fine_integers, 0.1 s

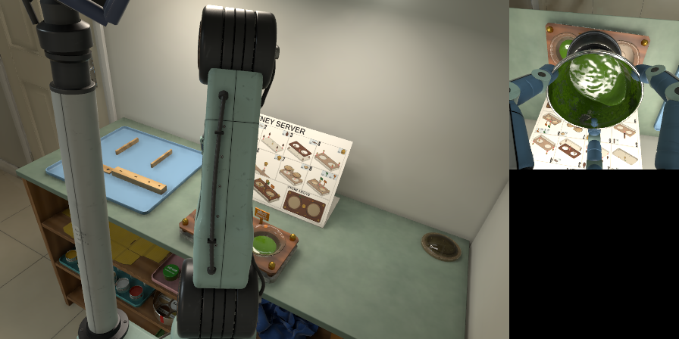R 376 215 322, -5 -11 -99, 43 89 -12, 93, tips 0 -54 146, 47 29 147, -47 28 147. Base. Camera -321 -190 831, 75 35 -56, 47 -88 7
37637,21451,32175,-6955,-30359,1802,9283,0,-5388,14641,4709,2876,14654,-4668,2753,14664,0,0,0

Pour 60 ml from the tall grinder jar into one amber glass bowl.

37353,25972,31502,-7797,-30117,1101,7825,0,-2172,14038,424,306,13247,-438,230,13255,0,4,0
